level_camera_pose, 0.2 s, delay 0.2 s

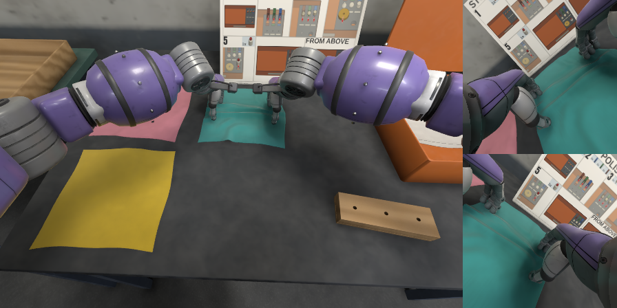R 120 428 464, 1 100 2, 0 -2 100, 54, tips 15 12 124, 21 81 125, 4 82 125, -12 82 122. L -44 428 480, 0 100 3, -18 2 -98, 54, tips 15 -12 125, 21 -81 125, 4 -81 125, -13 -82 122. Base. Head 0 54. Camera 445, 0 81 59, 100 0 0
R530607366501600502500498600054t500500500i500500500m500500500r500500500 L489607370500600503482502402054t500500500i500500500m500500500r500500500 B500500500 E500500

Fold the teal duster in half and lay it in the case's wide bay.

R530608366501600502500498600054t500500499 L489608370500600503482502402054t500501500
